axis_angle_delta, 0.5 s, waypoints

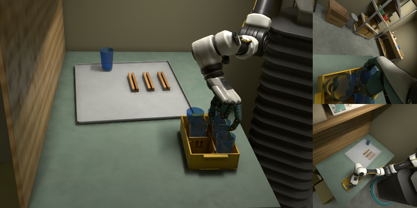R 578 -119 91, 25 -4 -97, 18 98 1, 46, tips 15 15 124, 24 76 125, 6 76 125, -10 43 56, -22 42 51. Base. Camera 1608 221 756, -76 -42 -50, -50 86 4

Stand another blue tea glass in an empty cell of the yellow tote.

position: 0.1 0.0 -0.8; rotation: 0.10 -0.99 0.00 0.1; gripper: 5.4; thumb: 0.0 -0.5 0.0; index: 0.0 0.5 0.0; middle: 0.0 0.5 0.0; ring: 0.0 -0.1 0.0; little: 0.0 0.0 0.0
base: 0.0 0.0 0.0
